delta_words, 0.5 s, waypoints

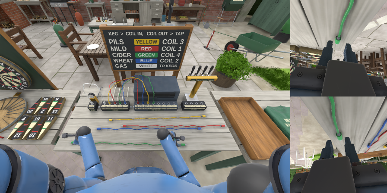R 244 819 226, 60 80 -1, 3 0 100, 29. L -515 818 241, -60 80 1, -1 0 -100, 29. Base. Head 0 50. Camera 877, 0 77 64, 100 0 0

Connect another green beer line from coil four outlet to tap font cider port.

R right 35 down 13 tipaway 0 L left 36 down 13 tipaway 0 B500500500 E500500
